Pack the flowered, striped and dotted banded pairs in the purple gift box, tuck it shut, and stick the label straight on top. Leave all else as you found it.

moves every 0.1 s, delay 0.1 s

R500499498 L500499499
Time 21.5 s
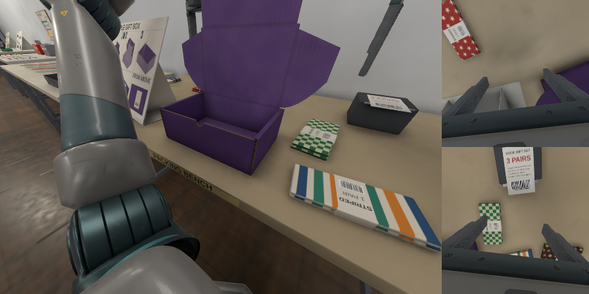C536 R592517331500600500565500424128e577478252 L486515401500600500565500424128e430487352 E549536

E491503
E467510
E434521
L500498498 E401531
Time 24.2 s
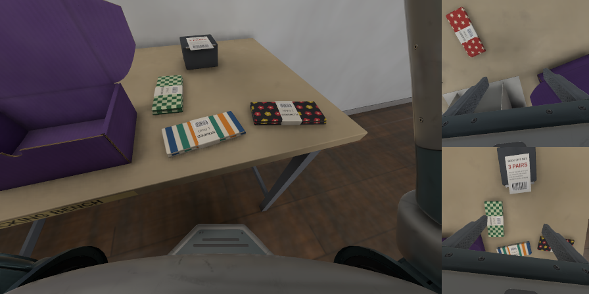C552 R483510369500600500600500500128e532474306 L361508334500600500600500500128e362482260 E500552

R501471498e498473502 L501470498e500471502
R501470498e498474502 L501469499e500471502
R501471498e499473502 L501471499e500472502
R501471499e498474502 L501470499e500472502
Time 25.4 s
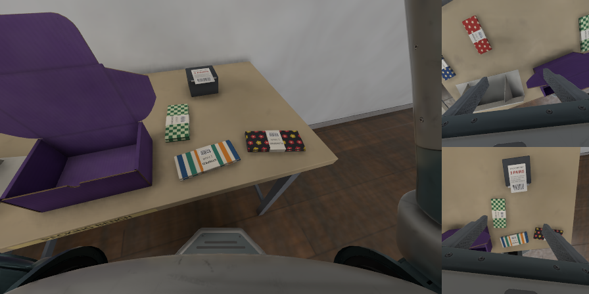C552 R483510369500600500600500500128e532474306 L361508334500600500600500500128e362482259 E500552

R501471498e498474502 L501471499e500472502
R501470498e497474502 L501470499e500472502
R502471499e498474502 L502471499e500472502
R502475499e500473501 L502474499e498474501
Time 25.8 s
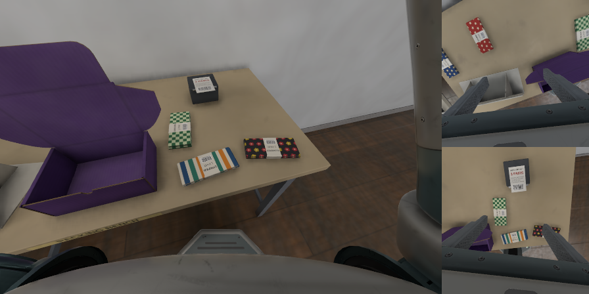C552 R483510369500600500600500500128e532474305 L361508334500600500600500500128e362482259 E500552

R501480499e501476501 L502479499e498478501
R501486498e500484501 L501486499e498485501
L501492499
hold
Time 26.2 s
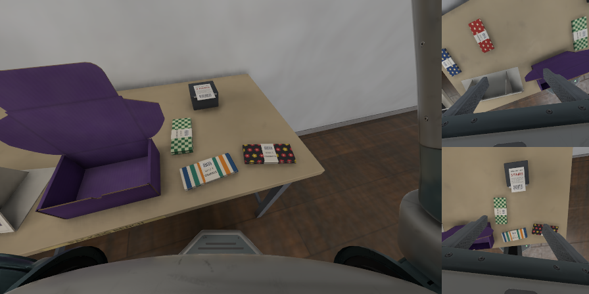C552 R483512369500600500600500500128e533473305 L361510334500600500600500500128e361482259 E500552

hold
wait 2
L501497498
R502496499e498500502 L501495498e500497502
R502491499e498495502 L501490499e500492502
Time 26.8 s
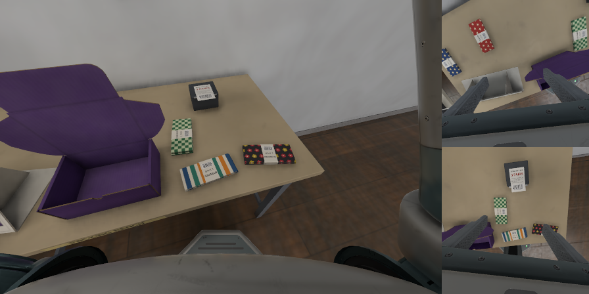C552 R483512369500600500600500500128e533472305 L361510334500600500600500500128e361482259 E500552

R502485499e498489502 L502485499e500486502
R502479498e497483502 L502479499e500480502
R501473498e496479502 L502473498e501476503
R501468498e494478503 L501467498e502472504
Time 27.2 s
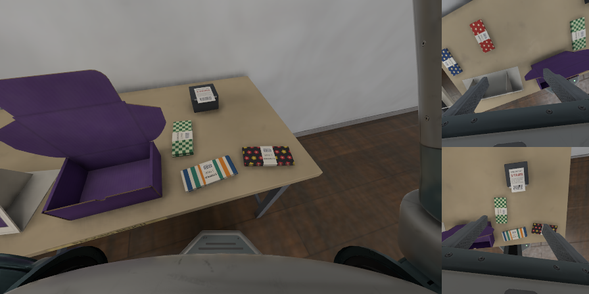C552 R483511369500600500600500500128e533472305 L361510334500600500600500500128e361481259 E500552

R501466498e494478504 L501465499e503470504
R501467499e494477504 L501466499e503470504
R502469499e496475503 L501468499e501471503
R502469498e496474502 L501468498e501471503
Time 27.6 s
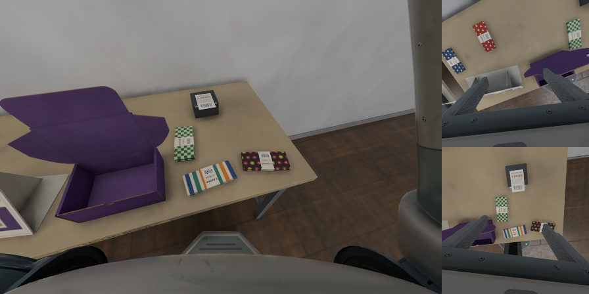C552 R483510369500600500600500500128e532473305 L361508334500600500600500500128e362481259 E500552

R502470498e497474502 L501470498e500472502
R501470498e497475502 L501470498e500472502
R501470498e497475503 L502470499e500472502
R501470499e496475503 L502469499e501471503
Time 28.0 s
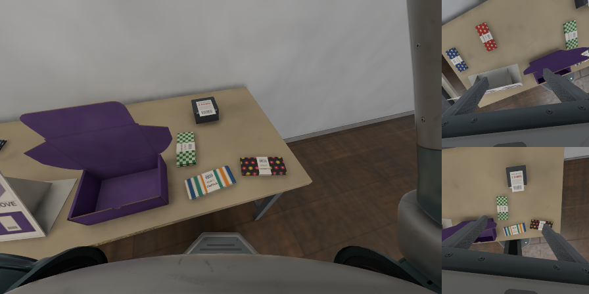C552 R483510369500600500600500500128e532473305 L361508334500600500600500500128e362481259 E500552

R502470499e496475502 L502469499e501471503
R502471498e497474502 L501470499e501472502
R502471498e497475502 L501470498e500472502
R502471498e497475503 L501470498e500472502
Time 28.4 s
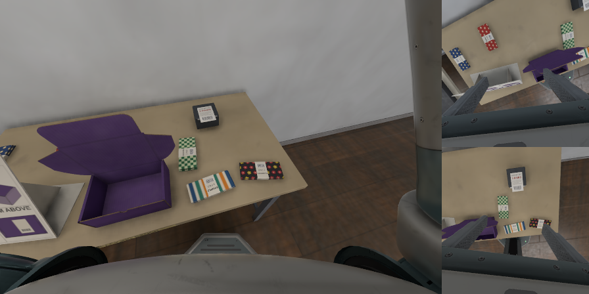C552 R483510369500600500600500500128e532473305 L361508334500600500600500500128e362481259 E500552

R502471498e497475503 L501470498e500472503
R501471498e497475503 L502471499e500472503
R501471498e497475503 L502470499e500472503
R501470498e496475503 L502470499e501471503
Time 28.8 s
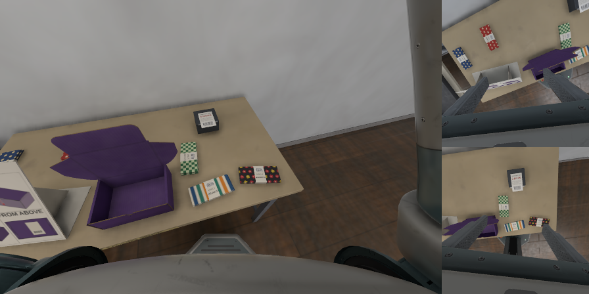C552 R483510369500600500600500500128e532473305 L361508334500600500600500500128e362481259 E500552

R502470498e496475502 L501469498e501471503
R502471498e496475502 L501470498e501472502
R502472498e497475502 L501471498e500473502
R502473498e498475503 L502473498e499473502
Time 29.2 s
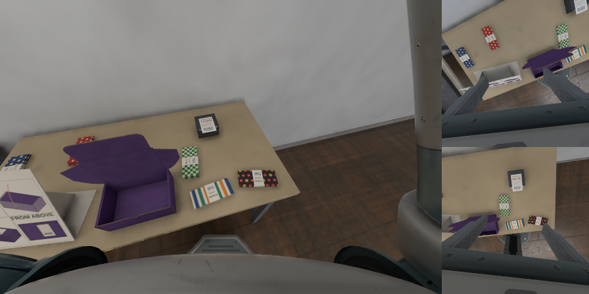C552 R483510369500600500600500500128e532473305 L361508334500600500600500500128e362481259 E500552

R502476498e500473502 L502476499e498475501
R502481498e500478502 L502481499e498479501
R502488498e499486502 L501487499e498486502
hold
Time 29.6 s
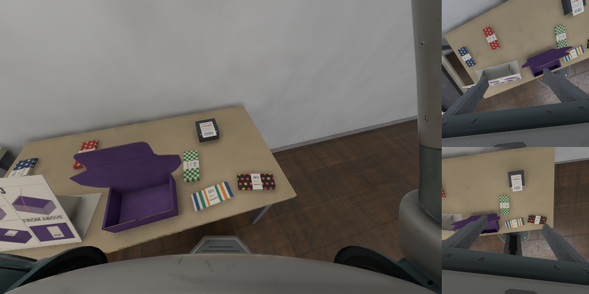C552 R483511369500600500600500500128e533472305 L361509334500600500600500500128e362481259 E500552

hold
hold
hold
hold
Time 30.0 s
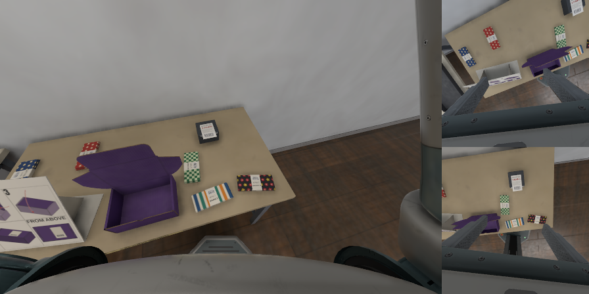C552 R483512369500600500600500500128e533472305 L361510334500600500600500500128e361482258 E500552

hold
R501499498 L502498498
R500500499500500502500
R499503500499500504500
R497505502499499506500
R495507502498499508500
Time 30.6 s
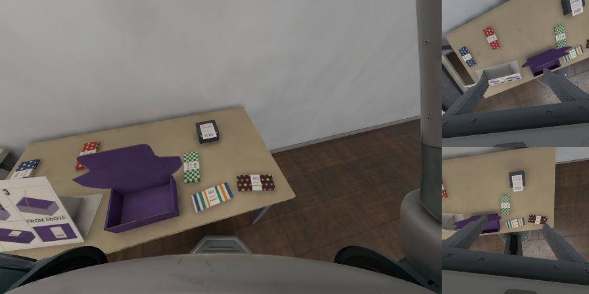C552 R483512369499600500600501500128e534472305 L361510334500600500600500500128e362482258 E500552

R493508503498499510500
R491510503497499513500
R488511504496500516500
R485510504495500518500
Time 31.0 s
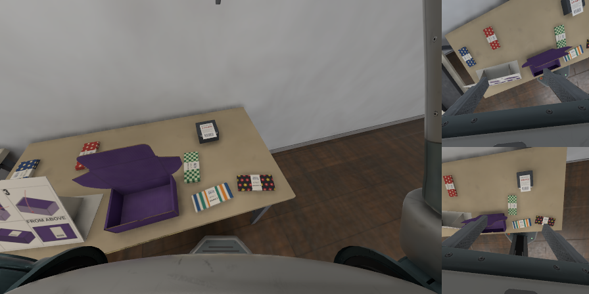C552 R480515370489599497599511501128e539473307 L361510334500600500600500500128e361482258 E500552

R484509504495501521500e525508515
R482507504494501523500
R481504503493503525500
R480500502492504527500
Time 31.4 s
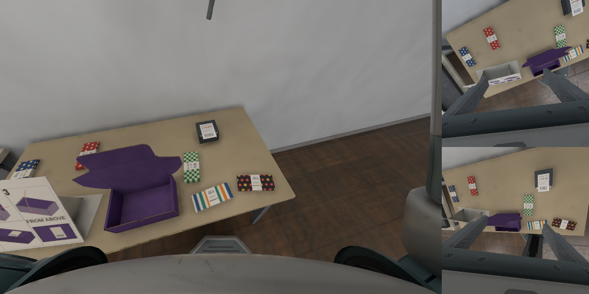C552 R475518372468594491595532499128e548475311 L361510334500600500600500500128e361482258 E500552

R481496502491506529500
R483490503490508531500e546517516
R486484505489510532500
R490478506488512533500
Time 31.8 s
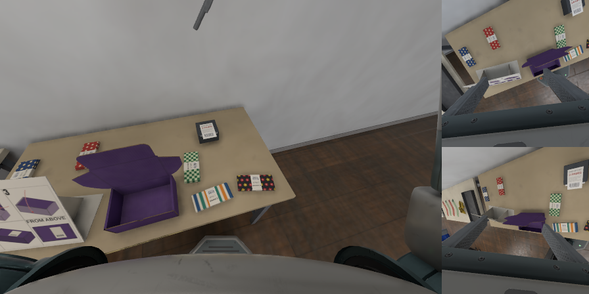C552 R468518373440579486580559490128e561479317 L361510334500600500600500500128e361482258 E500552

R495474509487514533500
R502469512485516534500e556528511
R510466515483519534500
R519465519481520533500
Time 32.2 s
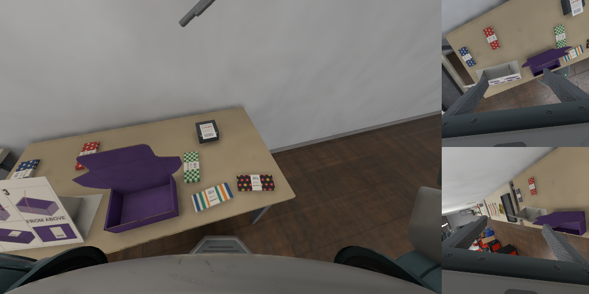C552 R465511376414550487551581470128e579486320 L361510334500600500600500500128e361482258 E500552

R529466523479522532500
R539469526478523530500
R549474528476525529500e561539494
R557481529474526527500e561539489
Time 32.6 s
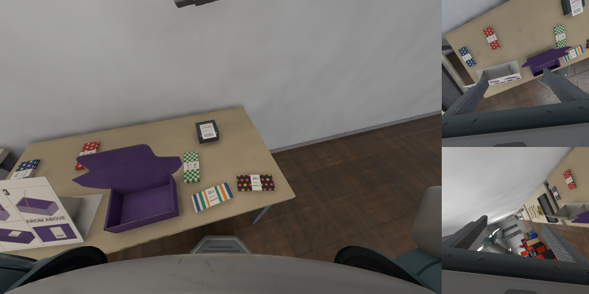C552 R472500384401515503511582444128e599497321 L361510334500600500600500500128e361482258 E500552

R565491529473526525500e561542485
R572502527471526522500
R577514524470526520500
R581525518469526517500
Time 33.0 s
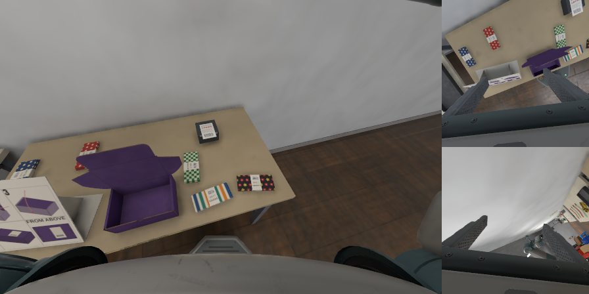C552 R491496393405492531470560425128e619509316 L361509334500600500600500500128e361482258 E500552

R582537510468525514500
R583548502468525511500e551539462
R582561494468525507500e548539459
R581578489467524501500e543538458
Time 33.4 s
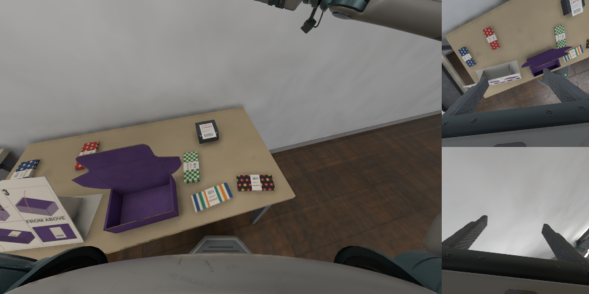C552 R517506398420492560441524423128e637523306 L361509334500600500600500500128e361482258 E500552

R582598486466524495500e539533456
R585620482464524491500e534531456
R593639474459525491500e532533453
R599648463453527497500e530534449
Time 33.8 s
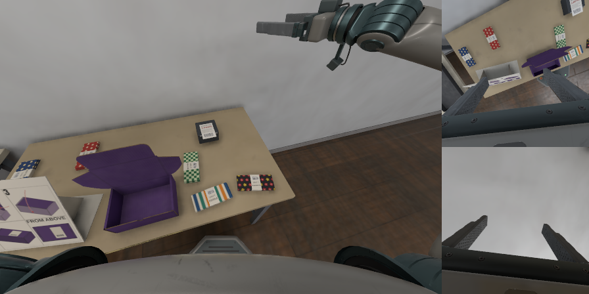C552 R543535395440519577421499439128e651535292 L361509334500600500600500500128e361482259 E500552

R602644453450531506500e527535447
R598630445451536514500
R590613440455540518500
R582598435459542518500
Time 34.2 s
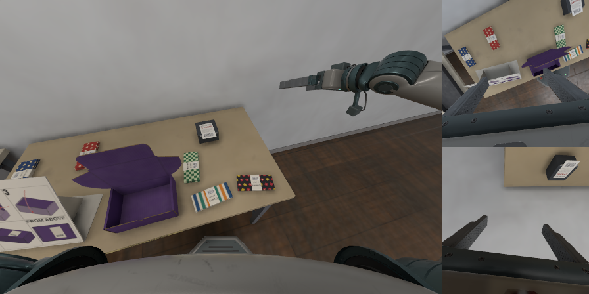C552 R575581383463558573407472475128e660546274 L361509334500600500600500500128e361482259 E500552

R574586432463542517500
R568575428466542515500
R562566426469541512500
R557558424471540510500
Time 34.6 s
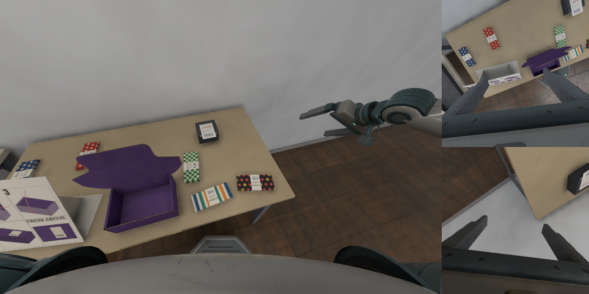C552 R600612362479580556417455533128e665551256 L361510334500600500600500500128e360482259 E500552

R552550423474538508500
R546542424476536506500
R541535426478534505500
R536528430479531503500e500491468 Le501500501
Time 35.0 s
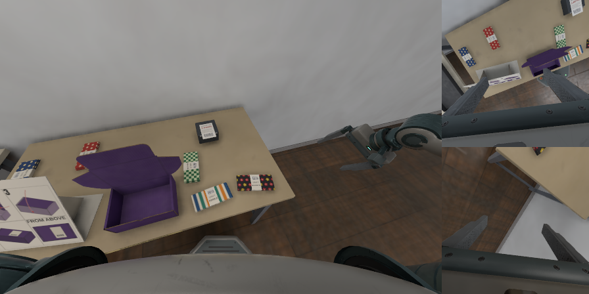C552 R618629338490593536446464576128e667552241 L361509334500600500600500500128e360482259 E500552

R532523434481529502500
R527518439483526501500
R524514444485524500500
R520510450487521499500
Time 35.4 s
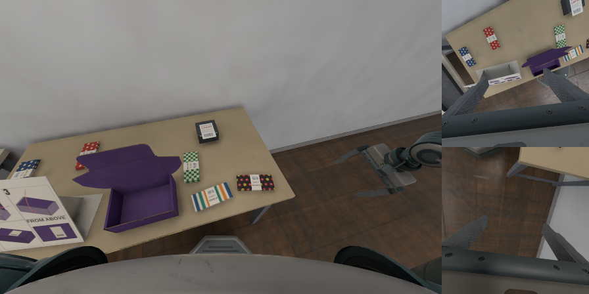C552 R629638316496598518477482595128e667548230 L361509335500600500600500500128e361482259 E500552

R517507456489518499500
R513505463491515499500
R510503470492512499500
R507502478494509499500
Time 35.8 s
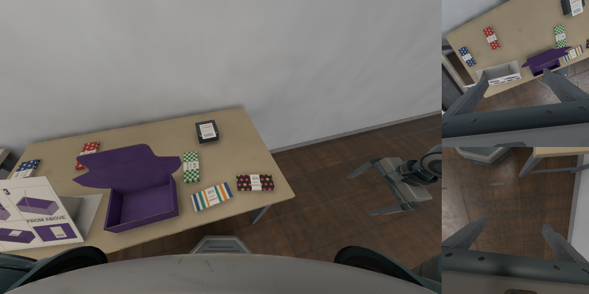C552 R635641302499600506498494600128e666546224 L361509335500600500600500500128e361482259 E500552

R505501486496506499500
R503500492
hold
hold
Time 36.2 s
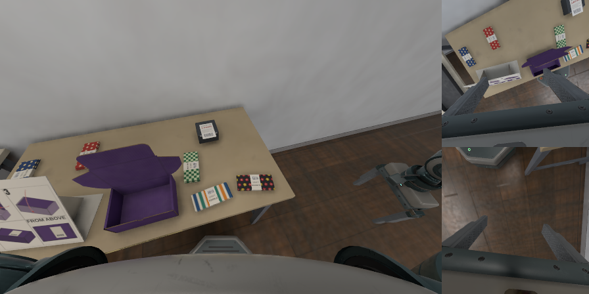C552 R637641296500600500506500600128e666544222 L361509335500600500600500500128e361482259 E500552

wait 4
R499499498
hold
hold
hold
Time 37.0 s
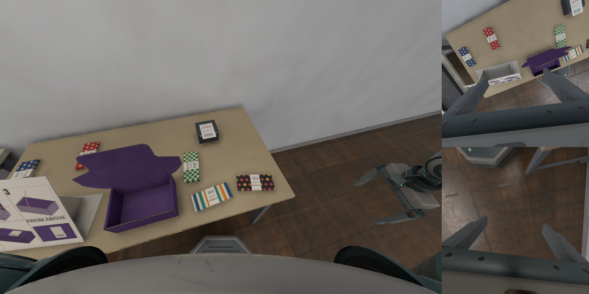C552 R637641295500600500507500600128e666544221 L361509335500600500600500500128e361482259 E500552

R500499499
B499503500
B498510501
B496519502
B494528503
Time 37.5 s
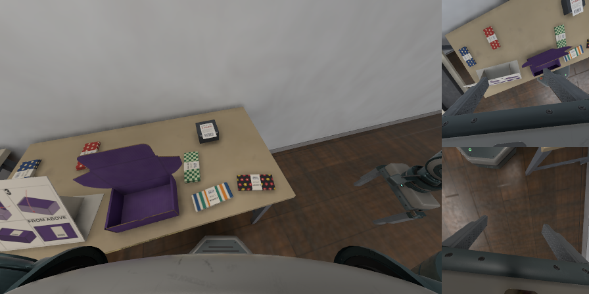C552 R636642295500600500507500600128e665544221 L361509335500600500600500500128e359482259 E500552

B493537504
B492544504
B490550505
B488555505
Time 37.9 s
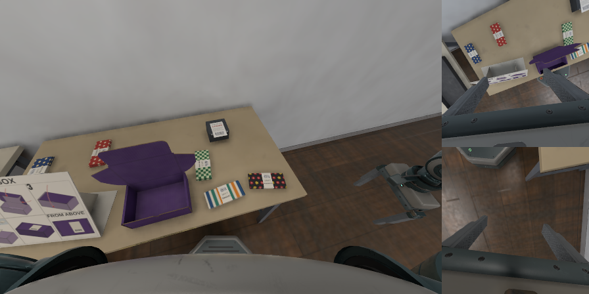C552 R636641295500600500507500600128e665544221 L360509334500600500600500500128e360482259 E500552

B487560506
B487564506
B487566507
B486568507
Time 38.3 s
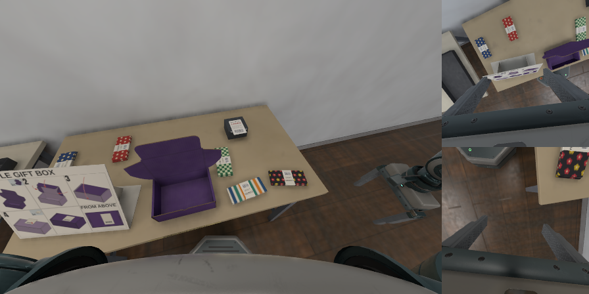C552 R636642295500600500507500600128e665544221 L361509334500600500600500500128e360482259 E500552

B486569507
B486569507
B486566507
B487563507
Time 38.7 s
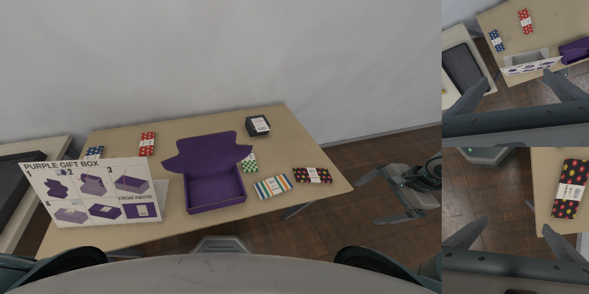C552 R637641295500600500507500600128e666544221 L361509335500600500600500500128e361482259 E500552

B488559506
B489555505
B490549505
B491542504
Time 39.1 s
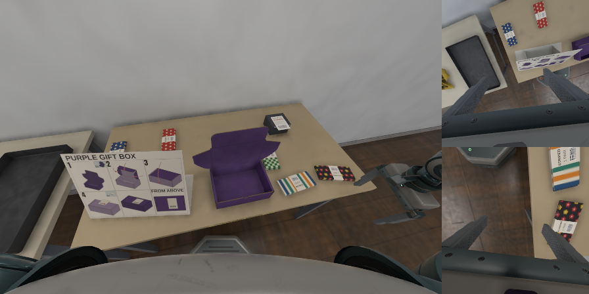C552 R637641295500600500507500600128e666544221 L361510335500600500600500500128e361482260 E500552

B493535504
B494527503
B496518502
B498509501
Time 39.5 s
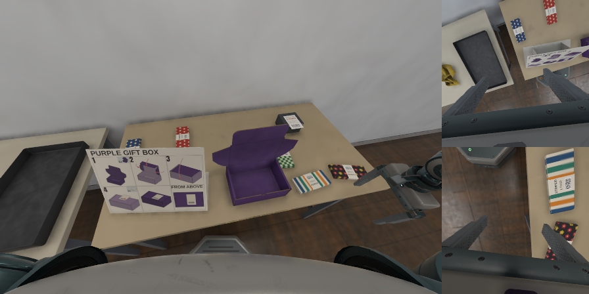C552 R637641296500600500507500600128e667544222 L361510335500600500600500500128e362482260 E500552

hold
hold
hold
hold
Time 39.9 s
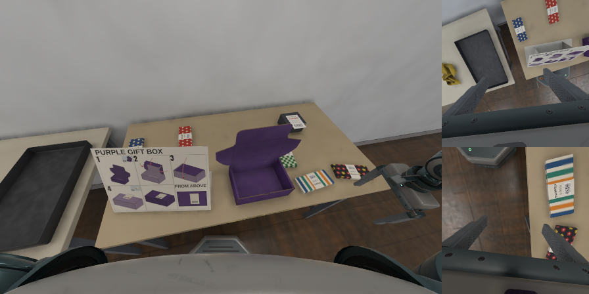C552 R637641295500600500507500600128e666544221 L361509335500600500600500500128e361482260 E500552

hold
hold
hold
hold
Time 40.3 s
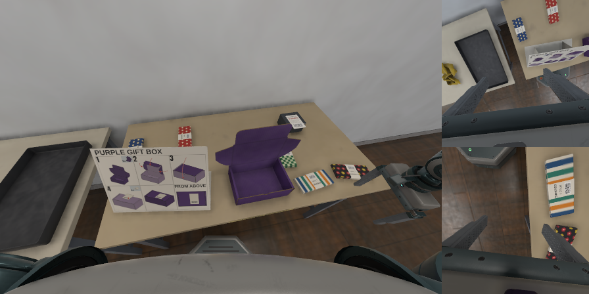C552 R637641295500600500507500600128e666544221 L361509335500600500600500500128e361482259 E500552

hold
R502499502500500500482 L502511503500499500482e493510504
R504498506 L503525507e484522509
R507496512 L505544513500498500500e476537514
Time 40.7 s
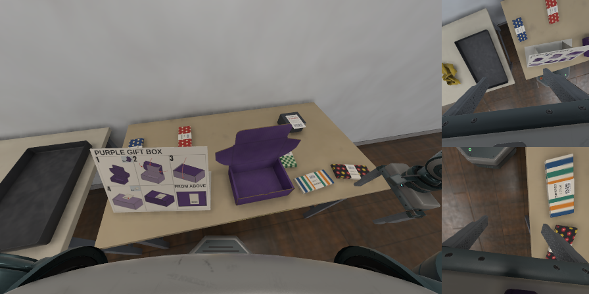C552 R637641296500600500507500600112e666544221 L361510335500600500600500500114e360482260 E500552

R510496517 L506557518500498500500e472547518
R513495521 L508564521500497500500e473552521
R516494524 L509566521500497499500e477549519
R518494526 L510567521501497499500
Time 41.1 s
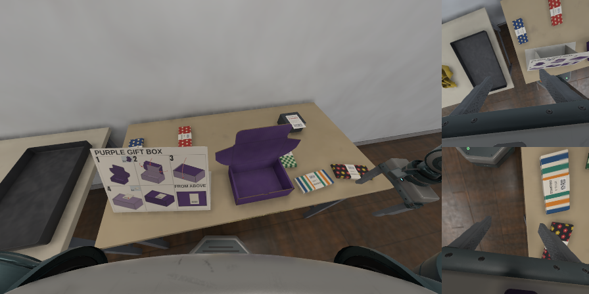C552 R640640300500600500507500600110e666546225 L363526340499600499600501503110e352495265 E500552

R518494527 L510567520501497499500
R519494527 L510568521501497500500
R519494527 L510568521500497500500e495521513
R518495528 L510569522500497500500e496523516
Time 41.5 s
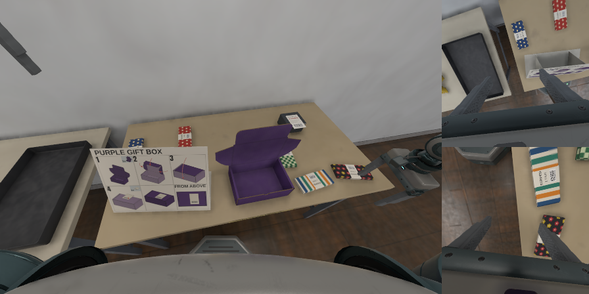C552 R646639309500600500507500600110e667547230 L366548348500600500600500506110e347507269 E500552

R518495528 L510569522501497499500e496526517
R518495528 L510568521501497499500e496530519
R518495528 L509568521501497499500e497531520
R519496527 L509568521501497500500e500528522
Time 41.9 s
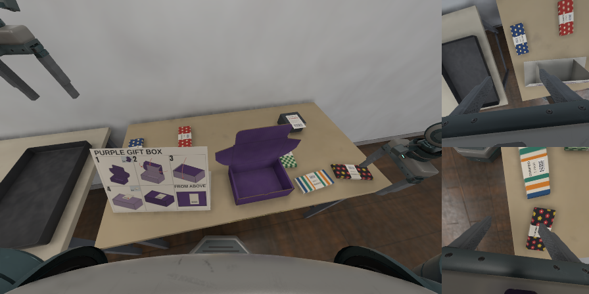C552 R652637318500600500507500600110e667550237 L370571355500600499600500510110e346515274 E500552

R519497528 L510568521501497500500e502529524
R519498528 L510568521501497500500e503530524
R519499528 L510569521501497500500e505528525
R518501528 L509569521501497499500e508524527
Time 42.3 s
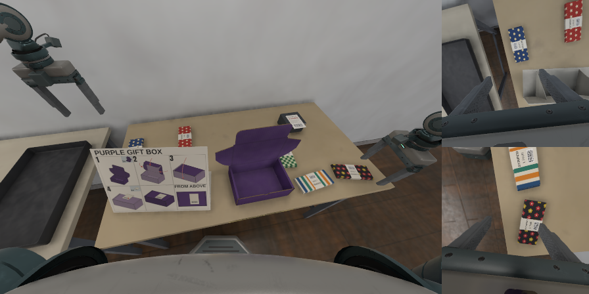C552 R658636328500600500507500600110e667552245 L373593362500600499599500513110e346525282 E500552

R518503528 L509569520501497499500e510521527
R517507526 L508569519501497500500
R516511523 L508569518501497500500
R512515518 L508569517501497500500
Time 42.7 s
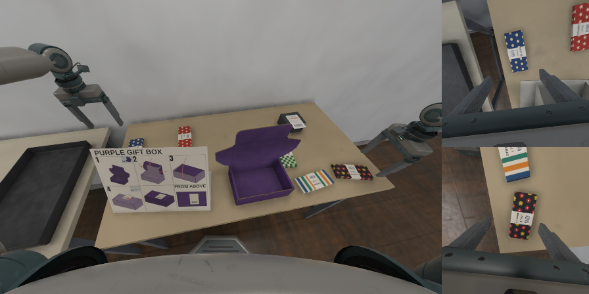C552 R664638337499600499507501600110e666554253 L376615369500600499599500516110e349532290 E500552

R508516512 L507567515501497500500e516526530
R505515506 L505558511e514521524
R502512502 L503545507501498500500e511518518
L501527503
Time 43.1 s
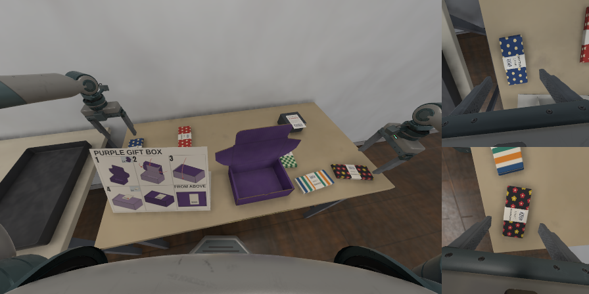C552 R667643341500600499507501600110e665557258 L378637374500600499598500520110e353540298 E500552

L500514500
hold
hold
hold
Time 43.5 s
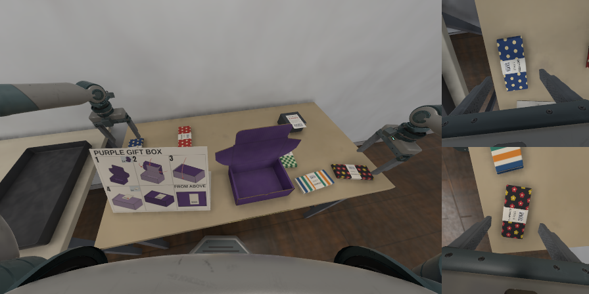C552 R667644342500600500507500600110e664557259 L378644375500600500598500521110e354543301 E500552

hold
hold
hold
L499498498
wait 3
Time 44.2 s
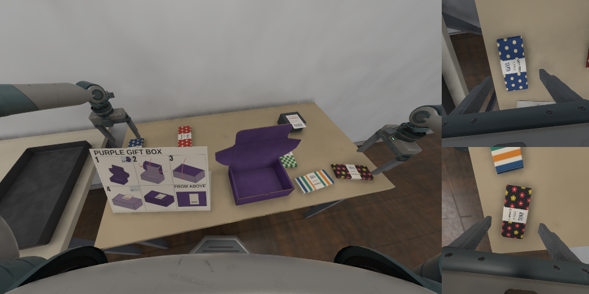C552 R667644342500600500507500600110e664557259 L378644375500600500598500521110e354543300 E500552

R500510500500499500500 L498511500
R501523500 L497523500
R502538500 L496538500
R502546500501499500500 L496547501
R501549499 L497550501e511526514
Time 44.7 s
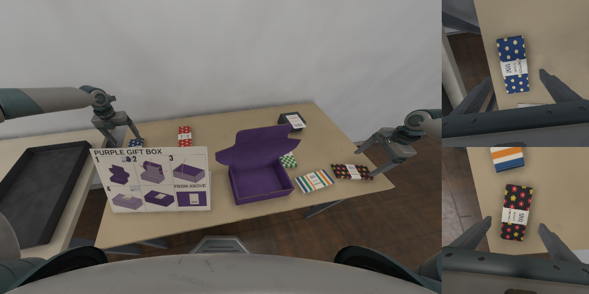C552 R668650342500600500506500600110e664559261 L378650376500600500598500521110e355546302 E500552

R500546499 L498548500e511523512
R500536499 L498538499e510518511
R500525499 L499527499
R500514498 L499515499
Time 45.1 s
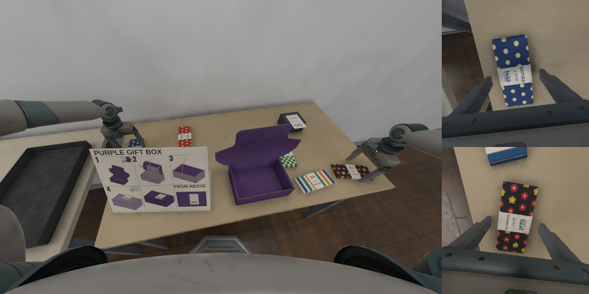C552 R668666342500600500505500600110e662564264 L377666376500600500598500521110e358554305 E500552

hold
hold
L500500499
hold
